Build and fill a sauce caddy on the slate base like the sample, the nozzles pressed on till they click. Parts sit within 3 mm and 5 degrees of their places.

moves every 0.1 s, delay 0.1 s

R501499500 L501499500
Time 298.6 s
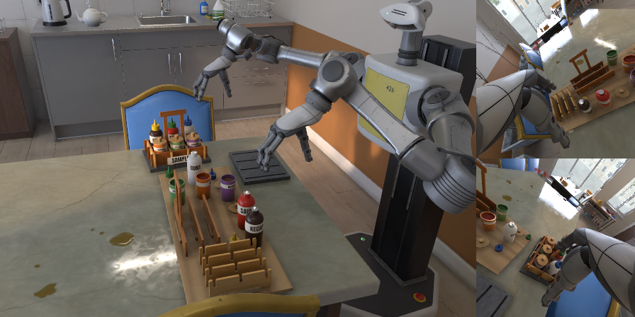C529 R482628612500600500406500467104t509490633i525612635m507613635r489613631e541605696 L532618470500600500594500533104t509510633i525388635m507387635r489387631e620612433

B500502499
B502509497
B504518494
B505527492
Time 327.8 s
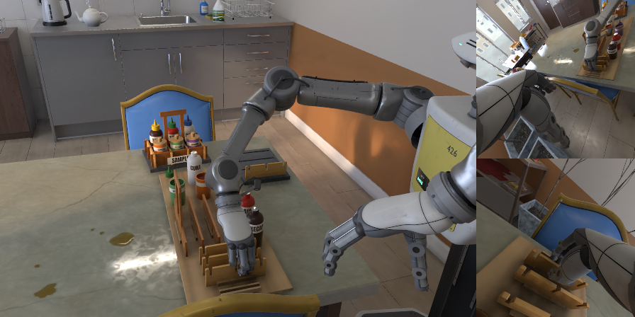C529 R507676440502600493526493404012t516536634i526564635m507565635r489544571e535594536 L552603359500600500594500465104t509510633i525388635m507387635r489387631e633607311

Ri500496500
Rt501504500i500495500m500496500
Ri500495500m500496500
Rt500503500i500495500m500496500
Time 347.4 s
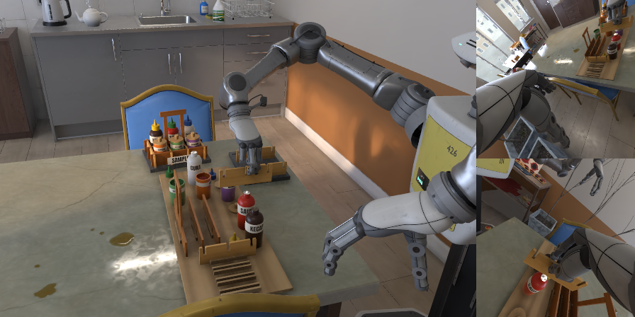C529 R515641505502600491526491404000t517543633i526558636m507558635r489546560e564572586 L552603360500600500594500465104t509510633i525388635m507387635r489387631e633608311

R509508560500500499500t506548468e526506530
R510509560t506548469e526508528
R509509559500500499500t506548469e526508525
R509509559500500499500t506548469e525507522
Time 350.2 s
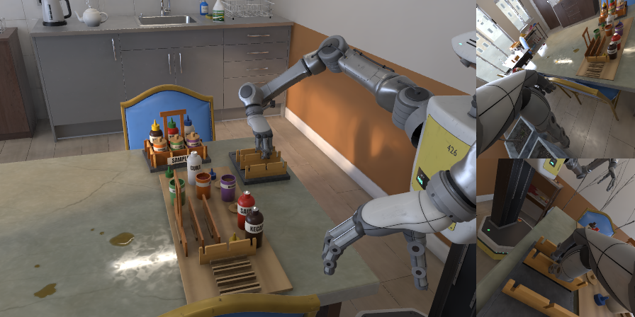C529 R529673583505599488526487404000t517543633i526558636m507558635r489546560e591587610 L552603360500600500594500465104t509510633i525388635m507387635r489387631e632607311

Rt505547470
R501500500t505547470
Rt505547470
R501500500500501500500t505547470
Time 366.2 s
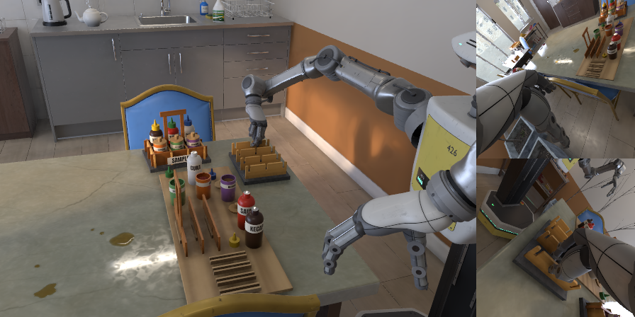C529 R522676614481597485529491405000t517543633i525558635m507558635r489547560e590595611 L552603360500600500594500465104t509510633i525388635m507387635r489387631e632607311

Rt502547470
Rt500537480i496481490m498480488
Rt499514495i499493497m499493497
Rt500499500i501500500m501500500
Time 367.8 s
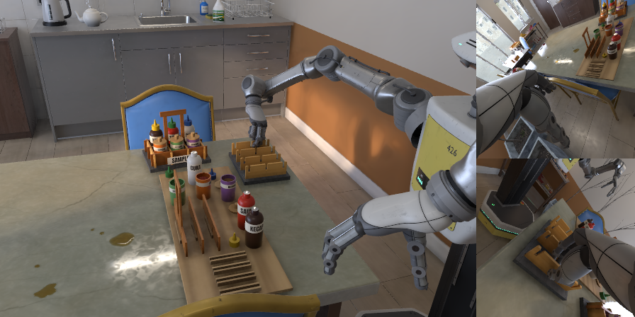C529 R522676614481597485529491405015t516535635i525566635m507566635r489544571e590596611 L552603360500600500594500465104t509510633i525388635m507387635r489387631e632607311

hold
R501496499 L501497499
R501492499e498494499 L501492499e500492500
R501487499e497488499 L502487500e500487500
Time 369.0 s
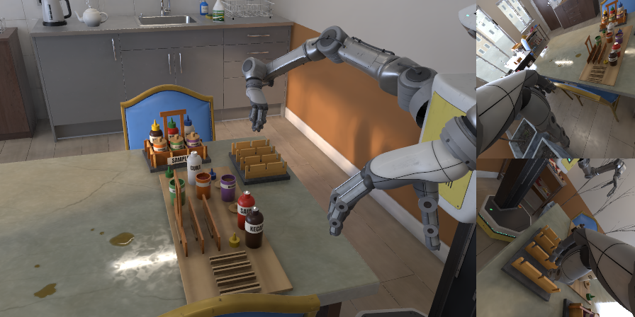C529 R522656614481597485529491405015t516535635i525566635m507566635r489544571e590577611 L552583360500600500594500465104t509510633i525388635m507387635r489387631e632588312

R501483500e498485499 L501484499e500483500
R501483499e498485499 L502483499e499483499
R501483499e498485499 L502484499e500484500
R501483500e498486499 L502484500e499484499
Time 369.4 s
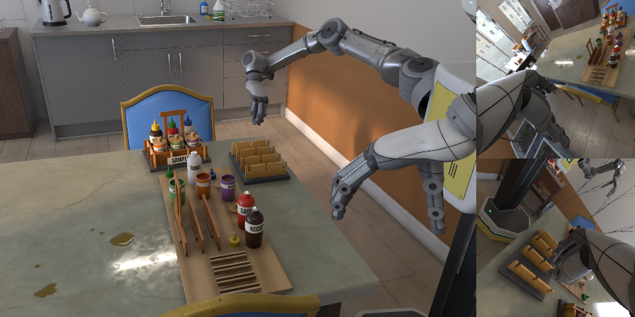C529 R522651614481597485529491405015t516535635i525566635m507566635r489544571e590570611 L552577360500600500594500465104t509510633i525388635m507387635r489387631e632582312

R501482500e498485499 L501483500e499481500
R501484499e498486499 L501484499e499483499
R501483499e498485499 L502483499e500483500
R501484499e497486499 L502485499e500485500
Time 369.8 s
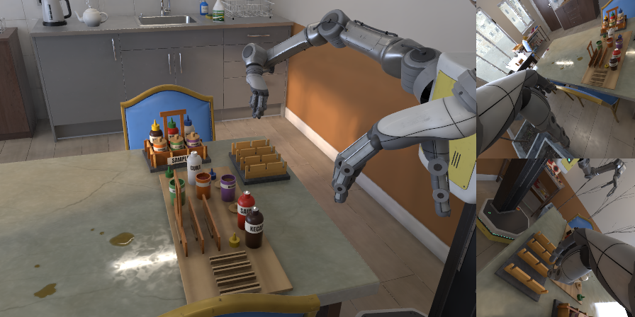C529 R522644614481597485529491405015t516535635i525566635m507566635r489544571e590564611 L552570360500600500594500465104t509510633i525388635m507387635r489387631e632575312

R502484500e498486499 L502485499e499484499
R502485500e497486500 L501486500e499484499
R501479500e498482500 L501480500e499480500
R501477499e497479500 L502477499e499477500
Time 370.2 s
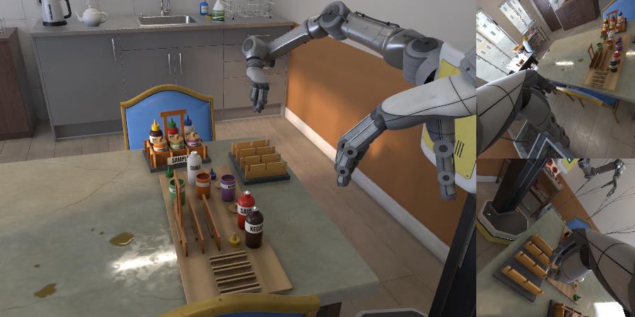C529 R522636614481597485529491405015t516535635i525566635m507566635r489544571e590557611 L552562360500600500594500465104t509510633i525388635m507387635r489387631e632568312

R501476499e498478499 L502476499e500476500
R501476499e498479499 L502477499e500477500
R501476499e498480499 L501478499e499477500
R501479499e498482499 L501480499e499480500
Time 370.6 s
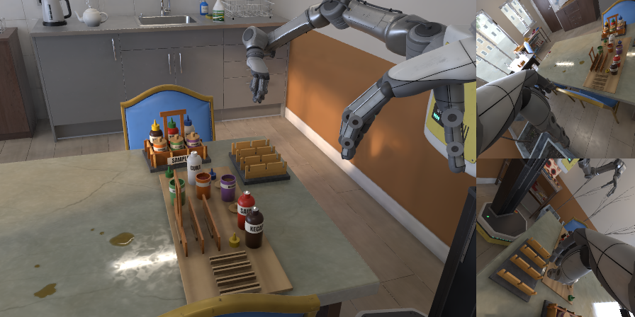C529 R522626614481597485529491405015t516535635i525566635m507566635r489544571e590547611 L552553360500600500594500465104t509510633i525388635m507387635r489387631e632559312

R501483499e497485499 L502483500e499482500
R501482500e497485499 L502483500e500482500
R502483500e497485500 L502484499e499483499
R502484500e497484499 L502485499e499484500
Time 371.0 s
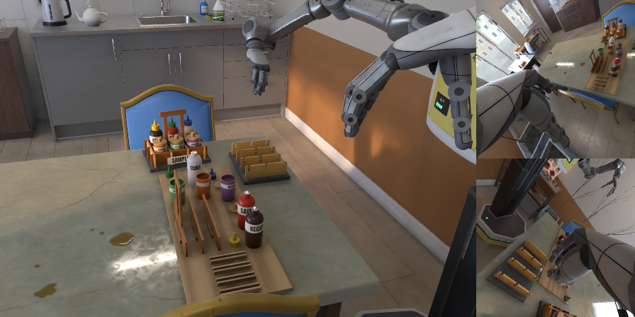C529 R522620614481597485529491405015t516535635i525566635m507566635r489544571e590540611 L552546360500600500594500465104t509510633i525388635m507387635r489387631e632552312

R502487499e496486499 L502487499e500486500
R501491499e497492499 L501492499e499491500
R501495499e497499500 L501496499
Re498502500
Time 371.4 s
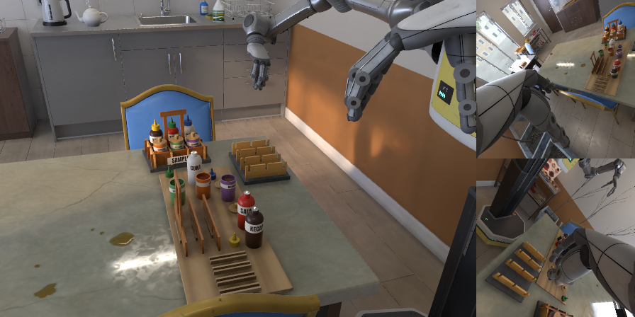C529 R522617614481597485529491405015t516535635i525566635m507566635r489544571e590536611 L552544360500600500594500465104t509510633i525388635m507387635r489387631e632548311

hold
hold
R502498499499501500500
R500498495499502500500t500499500i501501500
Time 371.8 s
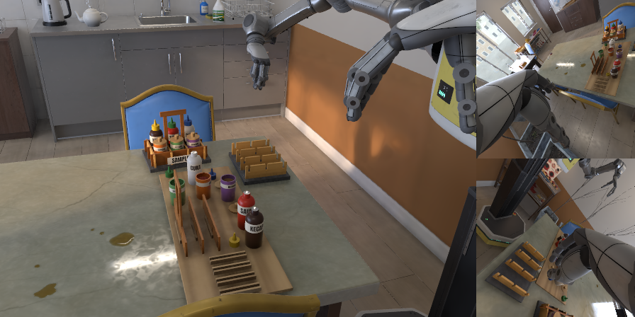C529 R522617614481597485529490405015t516535635i525566635m507566635r489544571e590536611 L552543360500600500594500465104t509510633i525388635m507387635r489387631e633548311

R499498490500504500500
R497501482501506500500i500501500
R496505475500509500500
R493508467500512500500
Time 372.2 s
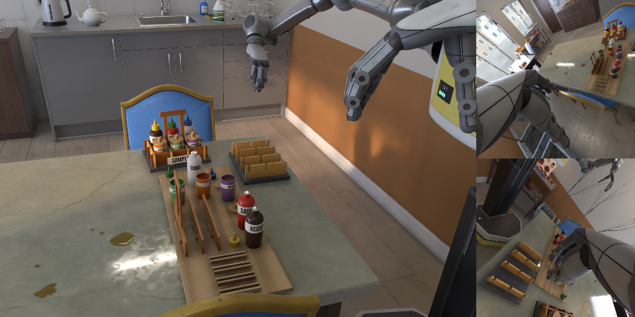C529 R519619606480597487518490402016t516534635i525567635m507566635r489544571e592534612 L552543360500600500594500465104t509510633i525388635m507387635r489387631e633548311

R491510461500514500500e505492501
R490512454500516501500e504493501
R489515450500518501500e502495500
R488515448500519501500
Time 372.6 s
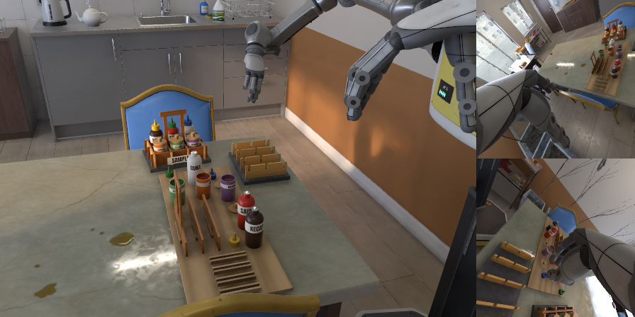C529 R514625587478597493495491401016t516534635i525567635m507566635r489544571e594531612 L552543360500600500594500465104t509510633i525388635m507387635r489387631e632548311

R488515447500520500500
R488515447500520500500
R488516447500519501500
R488516448500519501500
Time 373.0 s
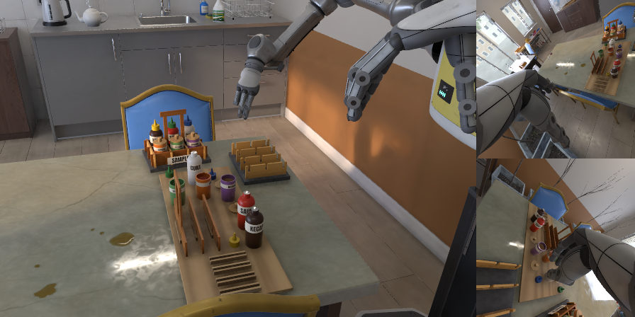C529 R508631569477597499470492405016t516534635i525567635m507566635r489544571e591532611 L552543360500600500594500465104t509510633i525388635m507387635r489387631e632548311

R488516447500519501500
R488516448500519501500
R488517448500519500500
R488519449500519500500
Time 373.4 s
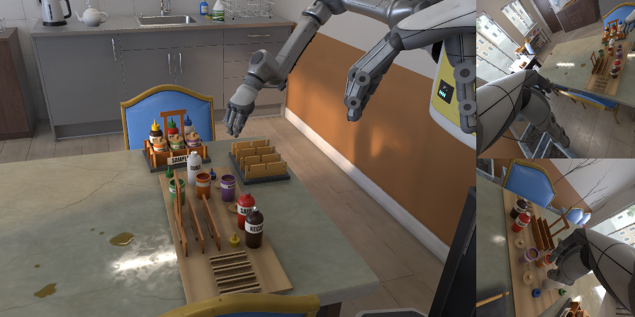C529 R501639545479598506443492418016t516534635i525567635m507566635r489544571e582539607 L552543360500600500594500465104t509510633i525388635m507387635r489387631e632548311

R488521449500518501500
R488523450500518501500
R488523450500518501500
R488523450500518501500
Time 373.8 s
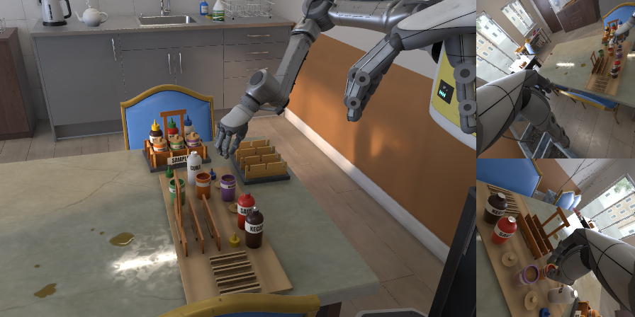C529 R495648528481598510426493433016t516534635i525567635m507566635r489544571e569553598 L552543360500600500594500465104t509510633i525388635m507387635r489387631e633548311

R488524450501518501500
R488524451501518500500e467536453
R488524451500518500500e470533450
R488523453500518501500e475535448
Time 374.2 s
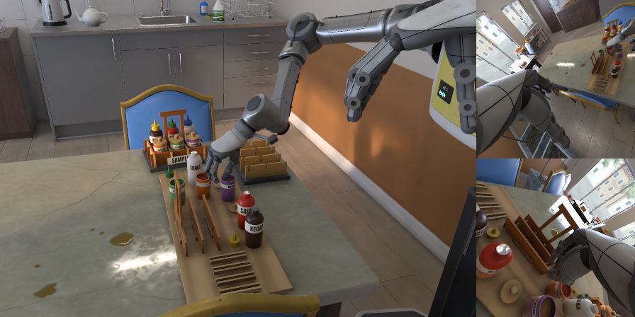C529 R488659505485598516410493458016t516534635i525567635m507566635r489544571e556568581 L552543359500600500594500465104t509510633i525388635m507387635r489387631e633548311

R490522457501516501500e480533449
R493521467501512501500e486527456
R495519478500508501500
R497516488500505501500
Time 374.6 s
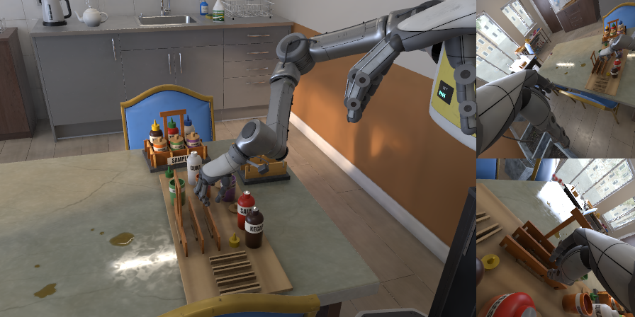C529 R485667493488598518404493472016t516534635i525567635m507566635r489544571e549579564 L552544359500600500594500465104t509510633i525388635m507387635r489387631e633548311

R499512494
R500506498500501500500
R501502501
hold
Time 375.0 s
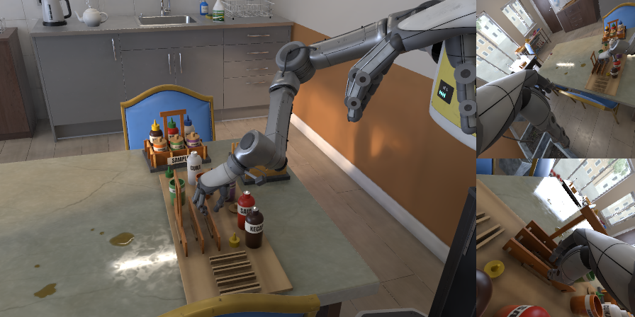C529 R485670492488598519404493474016t516534635i525567635m507566635r489544571e549582561 L552543359500600500594500465104t509510633i525388635m507387635r489387631e633548311

R501499501
hold
hold
hold
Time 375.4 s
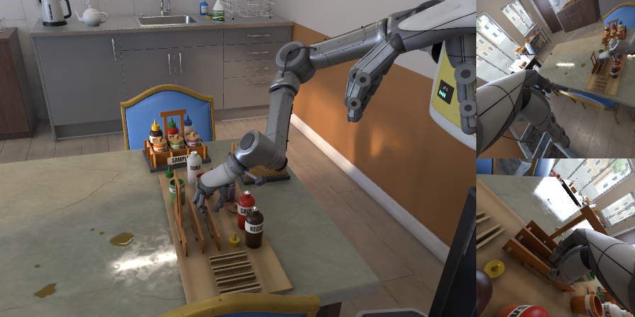C529 R484670492488598519404493474016t516534635i525567635m507566635r489544571e549582561 L552544359500600500594500465104t509510633i525388635m507387635r489387631e633548311

R500499502
hold
hold
hold
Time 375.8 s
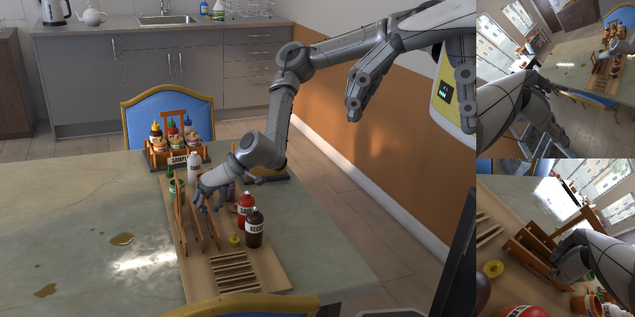C529 R484670492488598519404493474016t516534635i525567635m507566635r489544571e549582561 L552544359500600500594500465104t509510633i525388635m507387635r489387631e633548311

R501506502
R501512502
R501513501
R502510500
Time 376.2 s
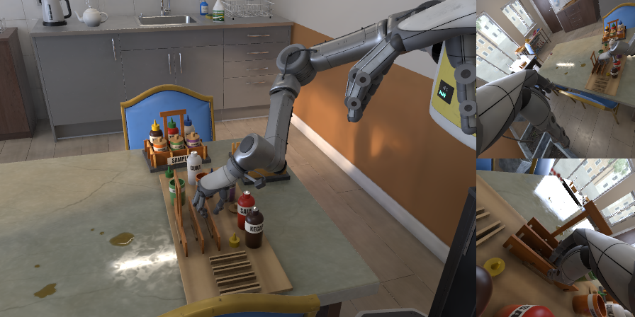C529 R484675492488598519404494474016t516534635i525567635m507566635r489544571e550585561 L552544359500600500594500465104t509510633i525388635m507387635r489387631e633548311

R501507501
R501505501
hold
hold
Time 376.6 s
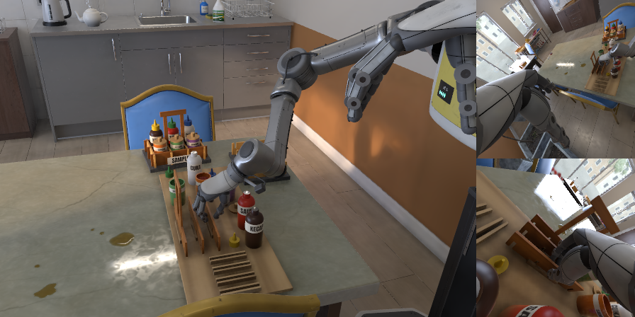C529 R484677492488598519404493474016t516534635i525567635m507566635r489544571e551587560 L552543359500600500594500465104t509510633i525388635m507387635r489387631e633548311

hold
R501500502t501505500i500497500m500497500
Rt501506500i500496500m500495500
Rt501506500i500496500m500495500
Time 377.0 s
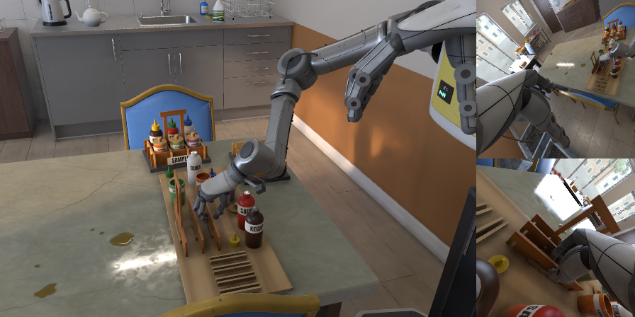C529 R484677492488598519404493474008t517539635i525564635m507563635r489544571e551587560 L552544359500600500594500465104t509510633i525388635m507387635r489387631e633548311

Rt501506500i500495500m500495500
Rt501505500i500495500m500495500
Rt500500499i500495500m500499500
Rt501503499i500499500m500498499
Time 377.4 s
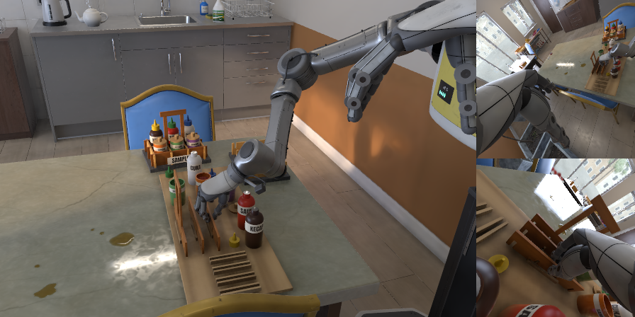C529 R484677492488597519404493474004t517540635i526560636m507560636r489544571e551587560 L552543359500600500594500465104t509510633i525388635m507387635r489387631e633548311

Rt503524490i498491496m499489494r500500499
Rt506543477i496482491m498481489r500500497
Rt509553464i494474485m497474483
R501496501t508551465i494474486m497474483r500500497
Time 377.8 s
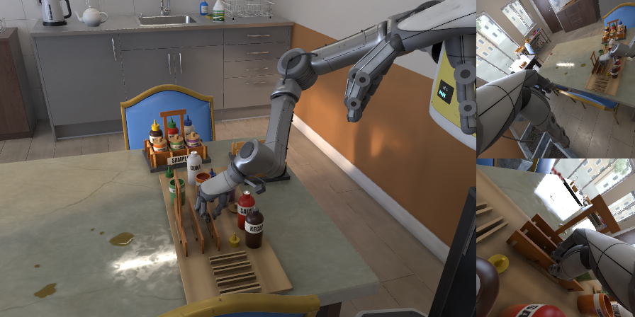C529 R484677492488598519404493474000t517544634i526559635m508560635r489544568e551587560 L552543359500600500594500465104t509510633i525388635m507387635r489387631e633548311

R501491501t508550466r500500497
R501487501t508549466r500500497e496490502
R501484501t508549466r500500497e495488502
R500486500t508549466r500501497e497491501
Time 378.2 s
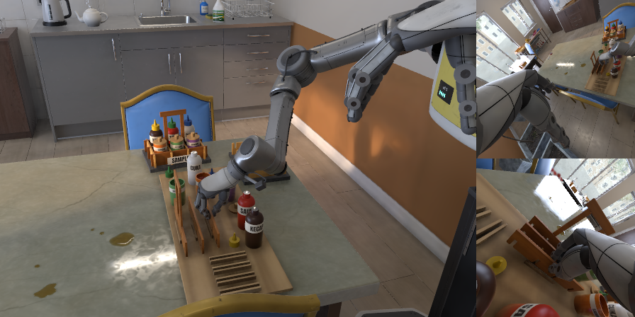C529 R484673492488597519404493474000t518544634i526560635m507559635r489544565e550584561 L552544359500600500594500465104t509510633i525388635m507387635r489387631e633548311

R501492500t508549466r500501497e499496500
Rt508549466r500501497e499499499
Rt508549466 L501499502
Rt508549466r500501498
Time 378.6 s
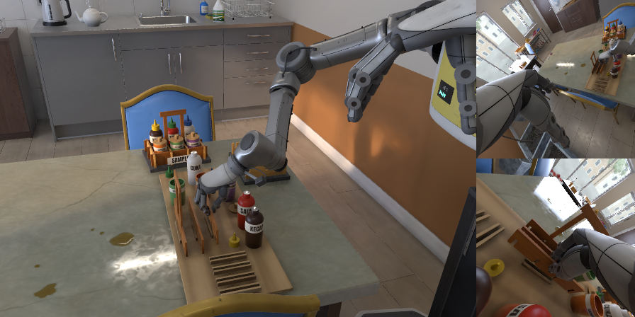C529 R484671492488598519404493474000t518544634i526560635m507559635r489545561e549583562 L552544359500600500594500465104t509510633i525388635m507387635r489387631e633548311

R501495501t507549466
R501488502t507549466r500501499
R502478505t507549467
R503469509t507549467i494473485e498479513
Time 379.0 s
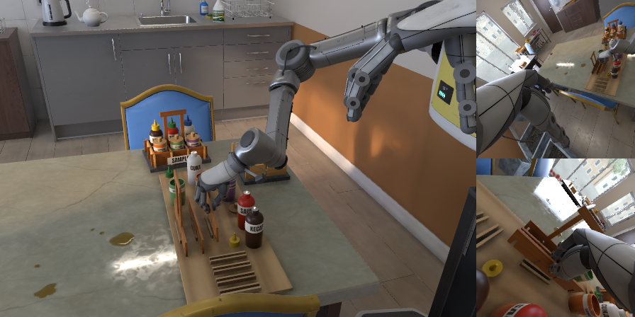C529 R485666493488597519404493474000t518544634i526560635m507559635r489546560e549580564 L552543359500600500594500465104t509510633i525388635m507387635r489387631e633548311

R504464515t507549467e500473520
R505462522t507549467e502471523
R508469532500500500500t507549467e509474531
R510481542t507549467e516479537
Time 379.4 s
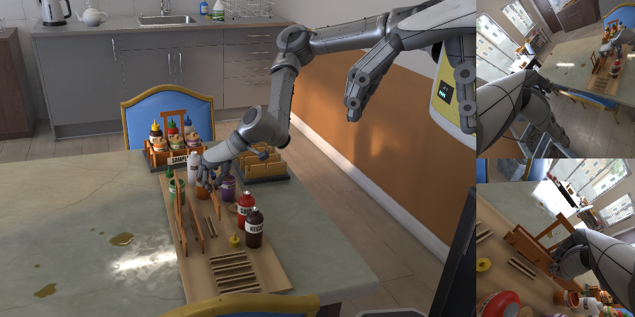C529 R487652501487597519404493474000t518544634i525560635m507559635r489546560e551569574 L552543359500600500594500465104t509510633i525388635m507387635r489387631e633548311

R512492551500499500500t507549467e522485540
R513497555t507549467e526488540
R513499558t507549467e529488539
R513500558499500500500t507549467e531487537
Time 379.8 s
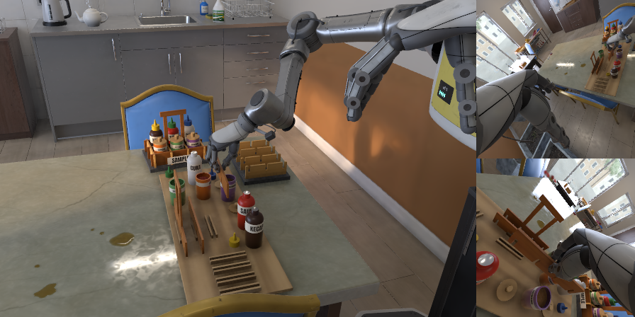C529 R493650526487597518404492473000t518544634i525560635m507559635r489546560e563563591 L552543360500600500594500465104t509510633i525388635m507387635r489387631e633548311

R513500558t507549467e533487535
R514500557t507549467e533486532
R514500557500499501500t507549467e532485528
R513500557t507549467
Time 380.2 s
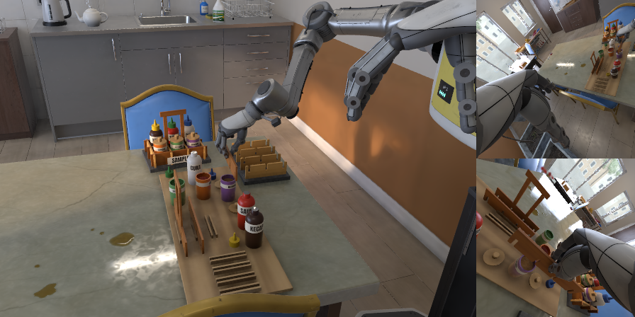C529 R499650550486597518404491472000t518544634i525560635m507559635r489546560e577557604 L552543360500600500594500465104t509510633i525388635m507387635r489387631e632548311

R513501557t507549467
R513505556t507549467
R513508555500499500500t507549467
R512510553t507549467
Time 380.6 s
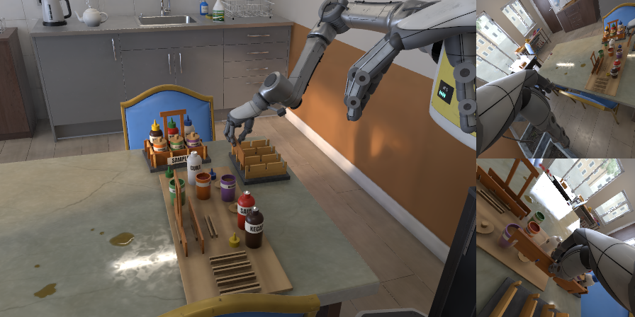C529 R505653573486597518405491471000t518544634i525560635m507559635r489546560e592553613 L552543360500600500594500465104t509510633i525388635m507387635r489387631e632548311

R510512546t506549467
R508514533499500501500t506549467
R506515521t506549467
R504514511t506548467e502510500
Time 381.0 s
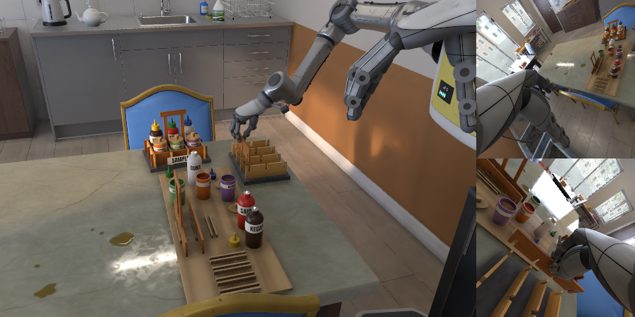C529 R509659585485597517405490471000t518544634i525560635m507559635r489546560e600556616 L552543360500600500594500465104t509510633i525388635m507387635r489387631e632548311

R502510504t506548468e497508498
R501504501t506548468
Rt506548468
Rt506548468
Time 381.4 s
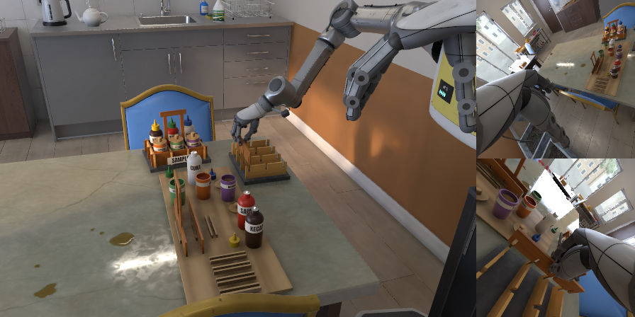C529 R509661586485597517405490471000t518544634i525559635m507559635r489546560e600558616 L552543360500600500594500465104t509510633i525388635m507387635r489387631e632548311

Rt506548468
Rt506548468
Rt506548468
R500499499t506548468
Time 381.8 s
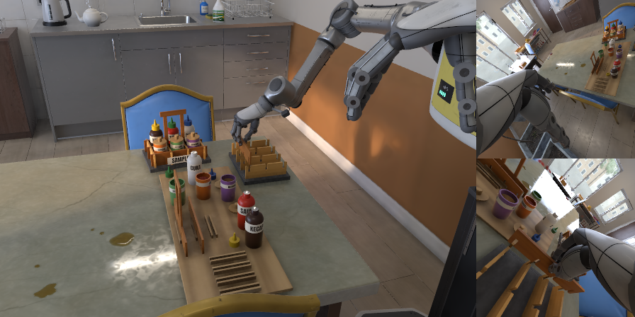C529 R509661586485597517405490471000t518544634i525559635m507559635r489546560e600558616 L552543360500600500594500465104t509510633i525388635m507387635r489387631e632548311

Rt506548468
R501499499t506548468
Rt506548468
Rt506548468
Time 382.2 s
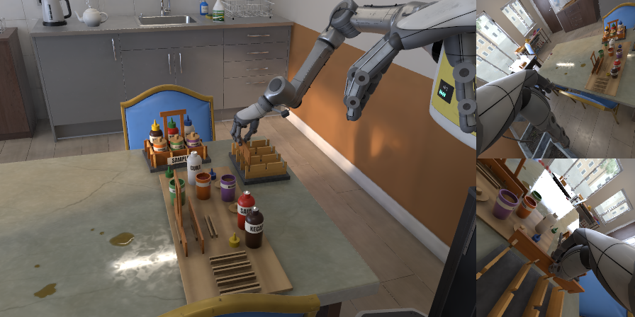C529 R509661586485597517405490471000t518544634i525559635m507559635r489546560e599558615 L552543360500600500594500465104t509510633i525388635m507387635r489387631e632548311

Rt506548468
Rt506548468
R501501499501499499500t506548468
R501508499t506548468
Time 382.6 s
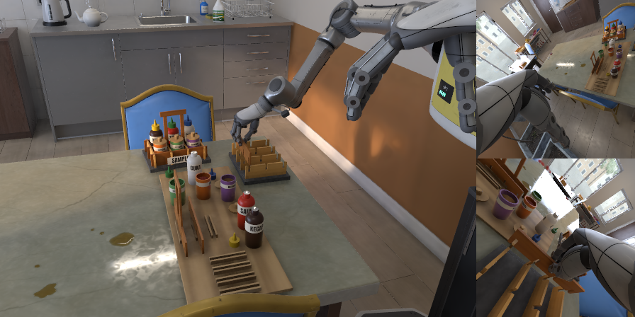C529 R509662586486597517405491470000t518544634i525559635m507559635r489546560e599558615 L552543360500600500594500465104t509510633i525388635m507387635r489387631e632548311

R500513499500500500500t505548468
R501514501t505548468
R501510500t505548468
R502507500t505548468
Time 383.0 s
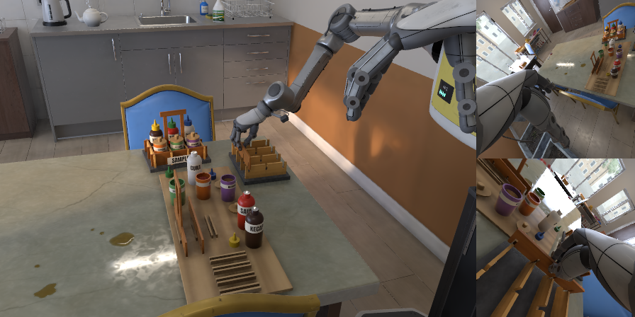C529 R509667586486597517405491470000t518544634i525559635m507559635r489546560e599563615 L552543360500600500594500465104t509510633i525388635m507387635r489387631e632548311

R501504500t505548468
Rt505548468
Rt505548468
Rt505548468
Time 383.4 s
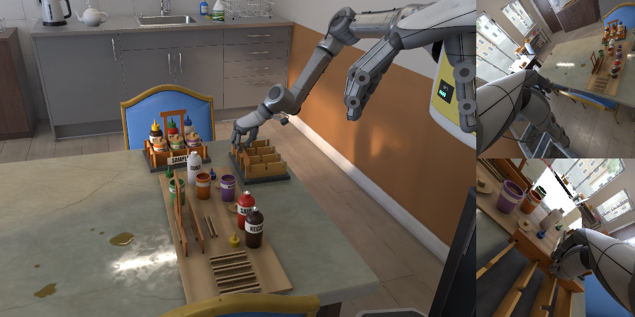C529 R509668586486597517405491471000t518544634i525559635m507559635r489546560e599564614 L552543360500600500594500465104t509510633i525388635m507387635r489387631e632548311

Rt505548468
Rt505548468
R501500500t505548468
R501501500t505548469
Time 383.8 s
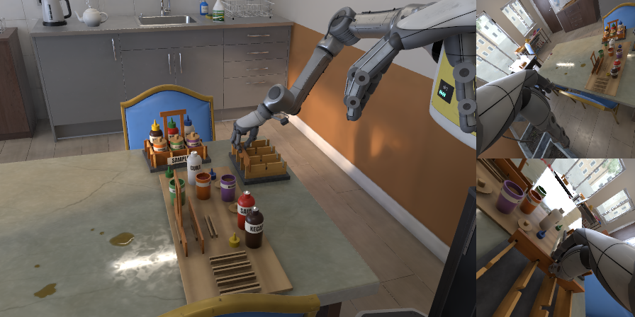C529 R509668586486597517405491471000t518544634i525559635m507559635r489546560e599564614 L552543360500600500594500465104t509510633i525388635m507387635r489387631e632548311

R501503500t505548469
R501504500t505548469
R501505500t505548469
R501505500t505548469
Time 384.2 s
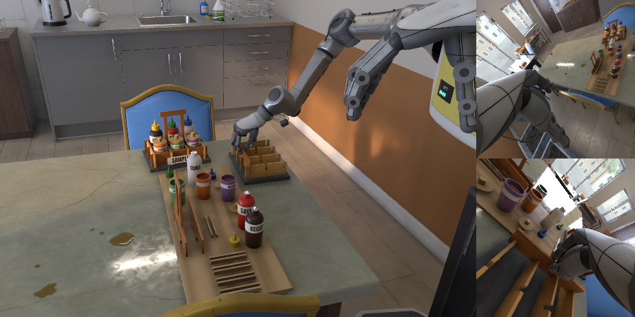C529 R509670586486597517405491470000t518544634i525559635m507559635r489546560e599566614 L552543360500600500594500465104t509510633i525388635m507387635r489387631e632548311

R501505500t505548469
R501505500t505548469
R501504500t505548469
R501504500t504548469
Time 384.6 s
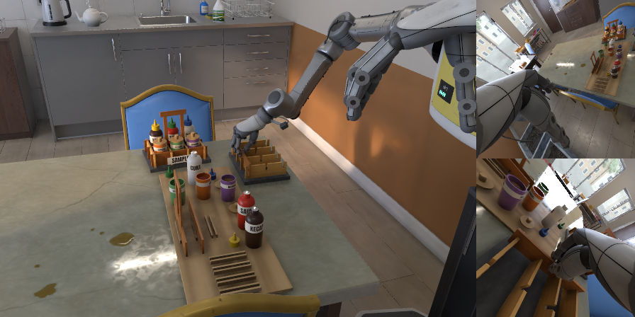C529 R509673586486597517405491470000t518544634i525559635m507559635r489546560e599568614 L552543360500600500594500465104t509510633i525388635m507387635r489387631e632548311

R501505500t504548469i494473484
R501505500t504548469
R501505500t504548469
R501504500t504548469i494473485
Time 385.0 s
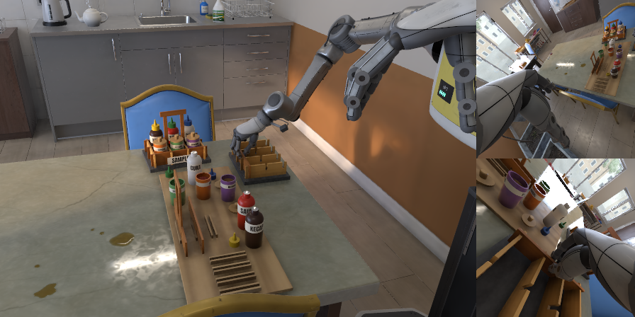C529 R509675586486597517405491471000t518544634i526559635m507559635r489546560e599571613 L552543360500600500594500465104t509510633i525388635m507387635r489387631e632548311

R501502499t504548469
Rt504548469
Rt504548469
Rt504547469
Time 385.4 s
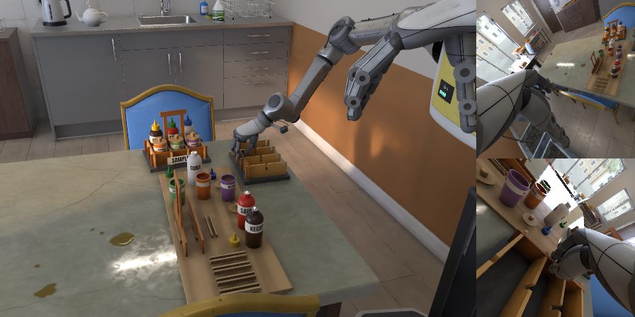C529 R509676586485597517405491471000t518544634i525559635m507559635r489546560e599571613 L552543360500600500594500465104t509510633i525388635m507387635r489387631e632548311

Rt503544474i495475487m498477486
Rt500522491i498488495m499489494
Rt500499500i501500500m500499500
R501499501i500501500m500501500
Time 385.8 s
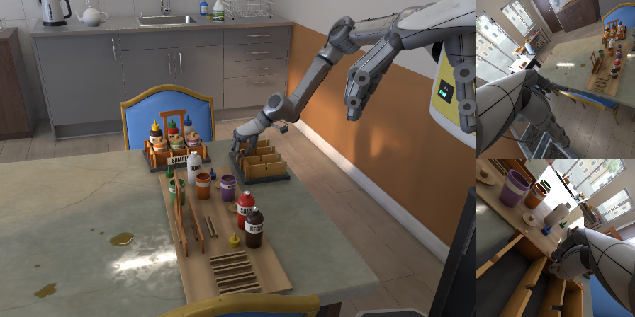C529 R509676586485597517405491470002t517542634i526560635m507560636r489546560e599571613 L552543360500600500594500465104t509510633i525388635m507387635r489387631e632548311

R501498500
Rt500501499i499501499m500501499
R501498500t500499499i500501499m500501499
R501497500t499495500i500506500m500505500r500499502
